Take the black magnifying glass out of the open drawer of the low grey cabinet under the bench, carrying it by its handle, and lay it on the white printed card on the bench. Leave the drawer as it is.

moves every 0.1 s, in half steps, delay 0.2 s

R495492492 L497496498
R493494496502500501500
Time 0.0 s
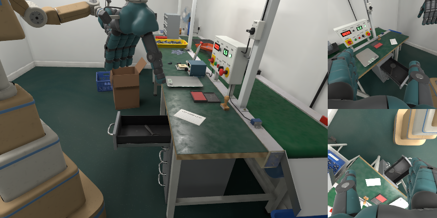C530 R479546391499600500423499564156t500404681i543593684m514593684r486593684l457593684e464444317 L444539531575542448439511421156t500597680i543407683m514407683r486407683l457407683e336522506

R482498506507498504500
R466502521514496511500
R446506538523496519500
R432504557534496525500
R421496576545496530500
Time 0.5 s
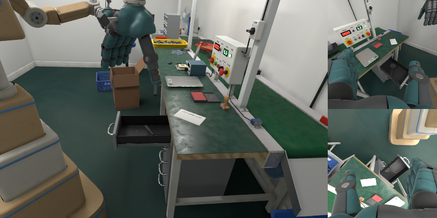C530 R473547397490599510422486561156t500404681i543593684m514593684r486593684l457593684e464448315 L444539530575542448439511421156t500597680i543407683m514407683r486407683l457407683e336522506

R417484592556498532500
R422466605566502531500
R434446612573510531500
R458426610577520528500
R489414601577532524500
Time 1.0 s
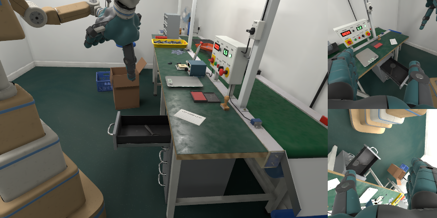C530 R452541424464573558434436540156t500404681i543593684m514593684r486593684l457593684e459466309 L444539530575542448439511421156t500597680i543407683m514407683r486407683l457407683e336522506

R522410586573542519500
R553416563565552516500
R578434534554562515500
R595460506542568516500
R599490484529568518500
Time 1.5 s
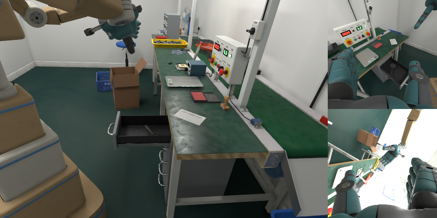C530 R462519446491518598460409513156t500404681i543593684m514593684r486593684l457593684e446489303 L444539530575542448439511421156t500597680i543407683m514407683r486407683l457407683e336522506

R594518466516564519500
R578542454504560524500
R557560448496552526500
R536572449490542524500
R520570456488532523500
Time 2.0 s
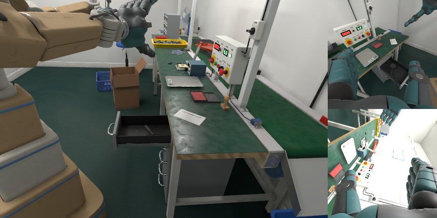C530 R486526438544512589488402519156t500404681i543593684m514593684r486593684l457593684e427510302 L444539530575542448439511421156t500597680i543407683m514407683r486407683l457407683e336522506

R506564464486524522500
R497552470488516519500
R494534480492510514500
R495516490495506509500
R496504495
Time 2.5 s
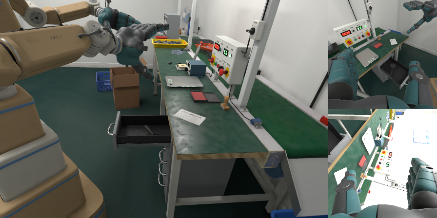C530 R489543429557530576511405529156t500404681i543593684m514593684r486593684l457593684e416518304 L444539530575542448439511421156t500597680i543407683m514407683r486407683l457407683e336522506

hold
R498496499
hold
R497498501t500502500i500497500m500497500r500497500l500497500
R492508509494502506500t500508500i500492500m500492500r500492500l500492500
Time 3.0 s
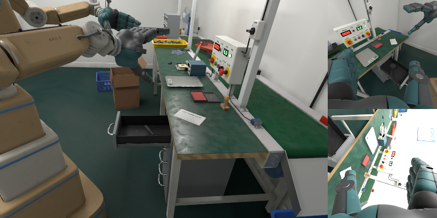C530 R489544429557532576513405530156t500404681i543593684m514593684r486593684l457593684e415518304 L444539530575542448439511421156t500597680i543407683m514407683r486407683l457407683e336522506

R485524521490504513500t500511500i500488500m500488500r500488500l500488500
R476538535486506519500t500511500i500489500m500489500r500489500l500489500
R472548542481508523500t500510499i500489500m500489500r500489500l500489500
R468552544479506527500t500509499i500489500m500489500r500489500l500489500
R469554547478506529500t500510499i500489499m500489499r500489499l500489499
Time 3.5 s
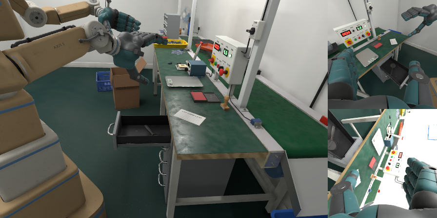C530 R485553436556547568526412539136t500416681i543579684m514579684r486579684l457579684e407534319 L444539530575542448439511421156t500597680i543407683m514407683r486407683l457407683e336522506

R470554545478506529500t500510499i500491499m500491499r500491499l500491499
R470554545478508529500t500509500i500496500m500496500r500496500l500496500
R470556545478508529500t500504500i500497500m500497500r500497500l500497500
R471556548478508529500t500499500i500499500m500499500r500499500l500499500
R472556546479508527500t500503500i500497500m500497500r500497500l500497500
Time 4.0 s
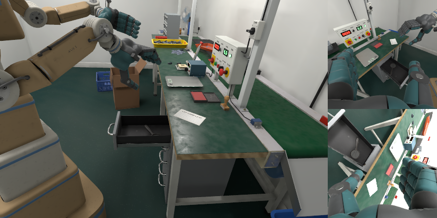C530 R477570448544573552550432553113t500428681i543567683m514567683r486567683l457567683e400548352 L444539530575542448439511421156t500597680i543407683m514407683r486407683l457407683e336522506

R473556544479508527500t500502500i500499500m500499500r500499500l500499500
R471554543479508527500t500503500i500498500m500498500r500498500l500498500
R474550543480508525500t500507500i500497500m500497500r500497500l500497500
R478542536483506520500t500502500i500501500m500501500r500501500l500501500
R483532525488504516500i500501500m500501500r500501500l500501500
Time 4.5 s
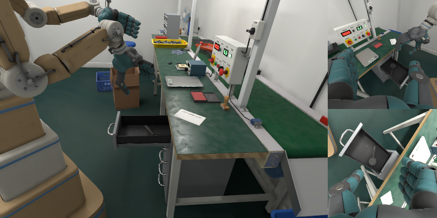C530 R469587461526591532569459560108t500431681i543565683m514565683r486565683l457565683e401550378 L444539531575542448439511421156t500597680i543407683m514407683r486407683l457407683e336522506

R491514511492502509500t500499500
hold
hold
R498498496
R498500499 L498498499
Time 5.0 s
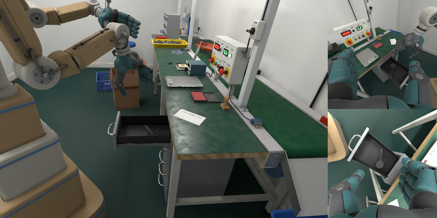C530 R466591465520595525573468561107t500432681i543565683m514565683r486565683l457565683e404549384 L444539531575542448439511421156t500597680i543407683m514407683r486407683l457407683e336522506

R498506499e508506502 L498504499e509498505
R498516499e508518502 L498516499e509512505
R498530499e508532502 L498530496e507526504
R498540499e508538502 L498540496e507534504
R498548499e506540501 L499548497e508536502
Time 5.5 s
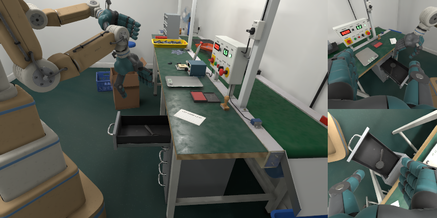C530 R466596465520595526573468561108t500432681i543565683m514565683r486565683l457565683e404553384 L444544531575542448439511421156t500597680i543407683m514407683r486407683l457407683e336526506

R499544497e506540501 L498544499e507534504
R499538497e508540502 L498538499e507534504
R498538499e508540502 L497538498e507534504
R498536499e509540505 L498534496e507534504
R498538499e509540505 L499536497e507534504
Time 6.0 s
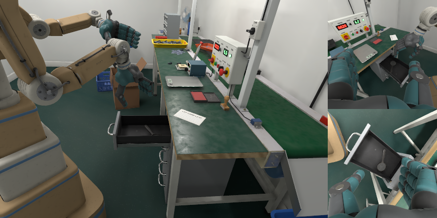C530 R466609465520595526573468561108t500432681i543565683m514565683r486565683l457565683e404564384 L444557531575542448439511421156t500597680i543407683m514407683r486407683l457407683e336538506

R498536499e510540504 L498536499e507534507
R498538499e508540502 L498538499e506536506
R498536499e510540504 L498534496e506536506
R498536499e510540504 L498536496e507536504
R500534500e510540504 L498534499e506536506
